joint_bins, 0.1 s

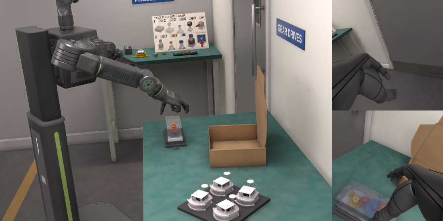R joints 75 139 -103 127 -80 22 -164, 238 -500 127, 21 33 -92, 85 -52 0, 81, tips 12 -10 103, 20 88 105, 6 89 105, -8 34 54, -18 33 48. L joints 35 64 -48 126 41 -59 77, 483 201 101, 7 -40 -91, -98 -18 1, 13, tips 13 -21 105, 13 -58 105, 5 -37 62, -9 -34 55, -18 -33 50. Torso joints 703. Base. Camera -715 -1881 708, 52 79 -32, 82 -57 -7

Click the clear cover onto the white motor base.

143 131 132 122 127 147 125 254 128 128 128 128 128 128 128 128 128 128 128 129 128 128 128 128 128 128 128 128 128 128 42 128 128 128 128 128 128 128 128 128 128 128 128 128 128 128 128 128 128 128
